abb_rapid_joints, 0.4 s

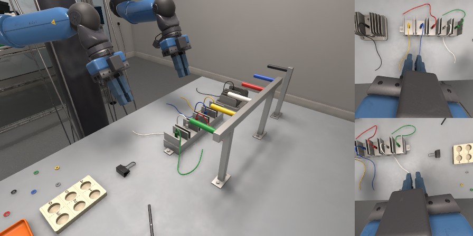R joints -30 -23 122 -12 -75 27, 366 -101 147, 46 3 -89, 6 -100 0, 12. L joints -12 -24 123 0 -72 0, 380 152 148, 45 -9 -89, -21 -98 0, 12. Torso joints 816. Base. Camera 799 -399 424, -52 64 -56, 78 63 -1
T_ROB_R: MoveAbsJ [-30.3,-22.8,122.0,-12.2,-74.6,27.3], vmax, fine, tool0;
T_ROB_R: g_MoveTo 11.9;
T_ROB_L: MoveAbsJ [-12.1,-24.1,123.0,-0.1,-71.8,0.0], vmax, fine, tool0;
T_ROB_L: g_MoveTo 11.9;
Set_torso [815.9];
Set_base [0.0,0.0,0.0];

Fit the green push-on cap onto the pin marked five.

Stop;
